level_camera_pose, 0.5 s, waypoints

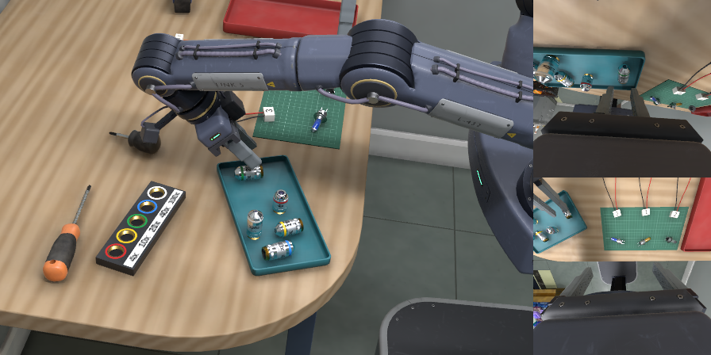R 173 718 1227, 0 100 0, 6 0 100, 110. L 34 884 1060, 61 78 13, -20 -1 98, 30. Camera 944, 4 66 75, 100 -7 0
R543679557500600500506500600110 L508721515561578513480499598030

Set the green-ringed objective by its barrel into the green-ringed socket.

L508730515563577513480500598030
